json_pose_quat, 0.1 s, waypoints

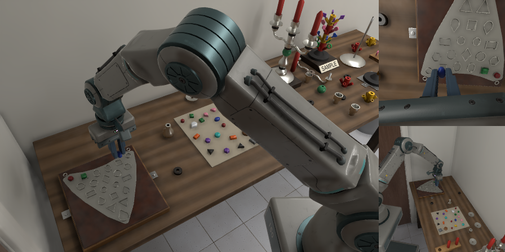R 552 -315 90, 0 0 -100, 79 61 1, 13. Base. Camera 381 229 746, -4 -70 -71, -100 3 2
{"arm": {"position": [0.552, -0.315, 0.090], "rotation": [0.001, 0.441, 0.897, 0.002], "gripper": 0.013}, "base": [0.000, 0.000, 0.000]}

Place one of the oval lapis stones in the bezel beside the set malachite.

{"arm": {"position": [0.576, -0.305, 0.085], "rotation": [0.001, 0.479, 0.878, 0.002], "gripper": 0.000}}
